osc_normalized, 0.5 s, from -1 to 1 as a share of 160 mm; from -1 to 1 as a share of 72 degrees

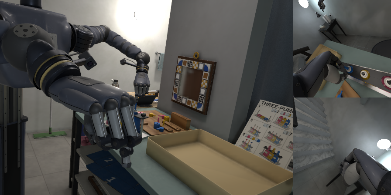R 688 -332 296, 43 1 -90, 90 -1 43, 0, tips 21 44 80, 18 47 124, 6 44 75, -10 40 66, -22 39 60. L 293 408 181, 0 -1 -100, -52 85 -1, 8, tips 15 -30 125, 15 -62 125, 6 -43 74, -10 -40 66, -22 -39 59. Base. Camera 839 -593 456, -43 88 -22, 88 46 12

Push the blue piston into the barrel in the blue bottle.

[0.000, 0.000, 0.000, 0.000, 0.000, 0.000, 1.00, 0.000, 0.000, 0.000, 0.000, 0.000, 0.000, 0.000, 0.000, 0.000, 0.000, 0.000, 0.000, 0.000, 0.000, 0.000, 0.003, -0.013, -0.034, 0.004, 0.004, 0.000, 0.81, 0.000, 0.000, 0.000, -0.002, -0.017, 0.005, 0.000, 0.000, 0.000, 0.000, 0.000, 0.000, 0.000, 0.000, 0.000, 0.000, 0.000, 0.000]
